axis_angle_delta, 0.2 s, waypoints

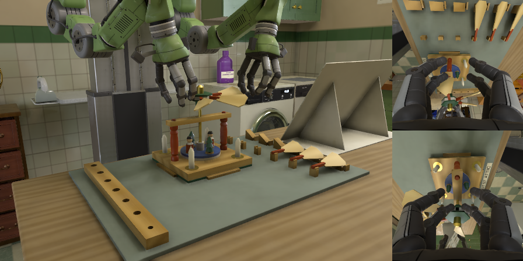R 442 -56 193, -1 25 -97, -100 -1 1, 47, tips 18 -31 146, 18 32 147, -18 15 146, -18 -14 146. L 467 169 194, 7 -25 -97, 100 0 7, 41, tips 18 28 146, 18 -29 147, -18 -27 146, -18 28 146. Base. Camera 1112 -437 309, -82 52 -25, 54 84 -1

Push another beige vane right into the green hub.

right position: 0.0 0.6 -0.1; rotation: 0.21 -0.21 -0.96 0.9; gripper: 4.7; thumb: 0.0 -0.1 0.0; index: 0.0 0.0 0.0; middle: 0.0 0.0 0.1; ring: 0.0 0.0 0.0
left position: 0.4 -1.6 0.1; rotation: -0.17 0.88 0.44 0.1; gripper: 4.1; thumb: 0.0 0.0 0.0; index: 0.0 0.0 0.0; middle: 0.0 0.0 0.0; ring: 0.0 -0.1 0.0
base: 0.0 -0.1 0.0
